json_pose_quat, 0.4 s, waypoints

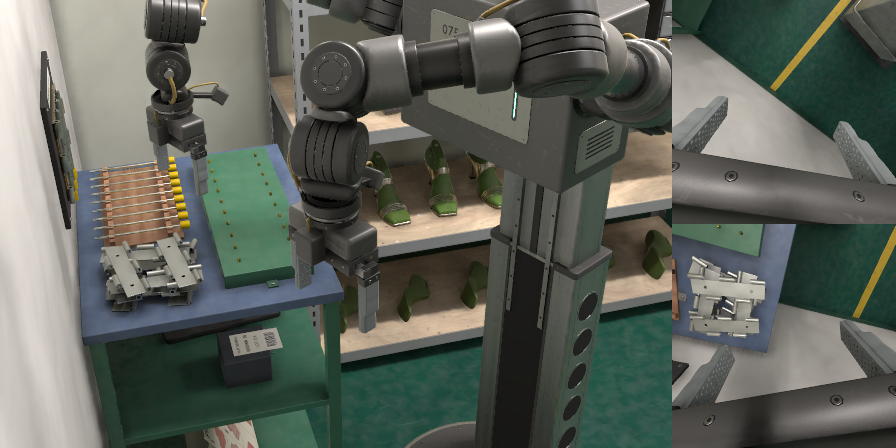R 482 -360 318, 0 0 -100, -1 100 0, 110. L 600 185 414, 0 0 -100, 0 100 0, 110. Base. Camera 1184 882 1105, -54 -64 -54, -75 66 -2
{"right": {"position": [0.482, -0.360, 0.318], "rotation": [0.000, 0.006, -1.000, 0.000], "gripper": 0.110}, "left": {"position": [0.600, 0.185, 0.414], "rotation": [0.001, 0.000, -1.000, 0.000], "gripper": 0.110}, "base": [0.000, 0.000, 0.000]}

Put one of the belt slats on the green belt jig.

{"right": {"position": [0.489, -0.379, 0.318], "rotation": [0.000, 0.258, -0.966, 0.000], "gripper": 0.072}, "base": [0.000, 0.000, 0.001]}
